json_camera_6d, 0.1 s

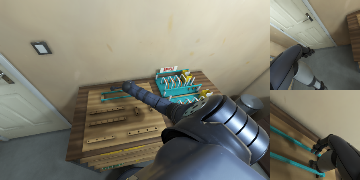R -51 3 898, 9 55 83, -6 -83 55, 19, tips 15 30 125, 23 64 125, 7 65 125, -10 40 66, -22 40 59. L -464 240 227, 0 66 75, 66 56 -49, 96, tips 15 12 123, 21 -106 124, 4 -106 125, -13 -107 122, -28 -104 102. Base. Head -41 49. Camera 759, 0 -66 -75
{"right": {"position": [-0.051, 0.003, 0.898], "rotation": [-0.995, 0.098, 0.038, -0.060, -0.831, 0.553], "gripper": 0.019, "thumb": [0.015, 0.030, 0.125], "index": [0.023, 0.064, 0.125], "middle": [0.007, 0.065, 0.125], "ring": [-0.010, 0.040, 0.066], "little": [-0.022, 0.040, 0.059]}, "left": {"position": [-0.464, 0.240, 0.227], "rotation": [0.751, -0.496, 0.436, 0.661, 0.565, -0.494], "gripper": 0.096, "thumb": [0.015, 0.012, 0.123], "index": [0.021, -0.106, 0.124], "middle": [0.004, -0.106, 0.125], "ring": [-0.013, -0.107, 0.122], "little": [-0.028, -0.104, 0.102]}, "base": [0.000, 0.000, 0.000], "head": [-0.722, 0.850]}

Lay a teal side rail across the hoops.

{"right": {"position": [-0.103, -0.008, 0.921], "rotation": [-0.984, 0.175, -0.022, -0.156, -0.808, 0.568], "gripper": 0.019, "thumb": [0.015, 0.030, 0.125], "index": [0.023, 0.064, 0.125], "middle": [0.007, 0.064, 0.126], "ring": [-0.010, 0.040, 0.066], "little": [-0.021, 0.040, 0.059]}, "left": {"position": [-0.464, 0.240, 0.227], "rotation": [0.751, -0.497, 0.435, 0.661, 0.564, -0.495], "gripper": 0.096, "thumb": [0.015, 0.012, 0.123], "index": [0.021, -0.106, 0.124], "middle": [0.004, -0.106, 0.125], "ring": [-0.013, -0.107, 0.122], "little": [-0.028, -0.104, 0.102]}, "base": [0.000, 0.000, 0.000], "head": [-0.721, 0.850]}
